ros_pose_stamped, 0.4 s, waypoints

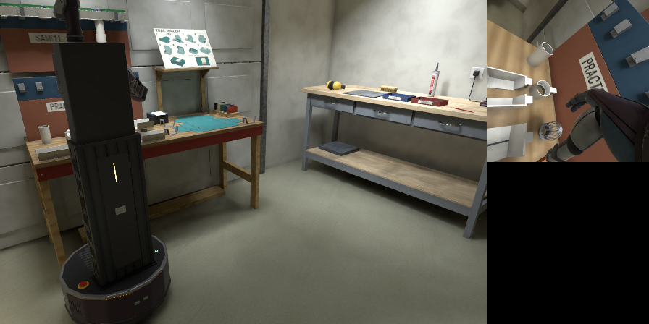R 580 -170 896, 15 -21 -97, 82 58 0, 72, tips 12 -3 105, 20 82 106, 5 82 105, -8 34 56, -18 33 50. Base. Camera -1418 453 1301, 67 -65 -36, -69 -72 1
pose: {position: {x: 0.5801, y: -0.1704, z: 0.8964}, orientation: {x: 0.455, y: 0.881, z: -0.059, w: 0.116}}
gripper: {position: 0.0721}
thumb: {thumb_x: 0.0123, thumb_y: -0.0029, thumb_z: 0.1046}
index: {index_x: 0.0201, index_y: 0.0818, index_z: 0.1055}
middle: {middle_x: 0.0048, middle_y: 0.0819, middle_z: 0.1053}
ring: {ring_x: -0.0081, ring_y: 0.0337, ring_z: 0.0556}
little: {little_x: -0.0177, little_y: 0.0327, little_z: 0.0502}
base: {forward: 0.0000, left: 0.0000, turn_left: 0.000}

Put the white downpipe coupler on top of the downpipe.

pose: {position: {x: 0.5803, y: -0.1698, z: 0.8965}, orientation: {x: 0.455, y: 0.881, z: -0.059, w: 0.116}}
gripper: {position: 0.0719}
thumb: {thumb_x: 0.0122, thumb_y: -0.0025, thumb_z: 0.1045}
middle: {middle_x: 0.0048, middle_y: 0.0821, middle_z: 0.1053}
ring: {ring_x: -0.0081, ring_y: 0.0345, ring_z: 0.0553}
little: {little_x: -0.0175, little_y: 0.0327, little_z: 0.0503}
base: {forward: 0.0017, left: 0.0090, turn_left: 0.144}
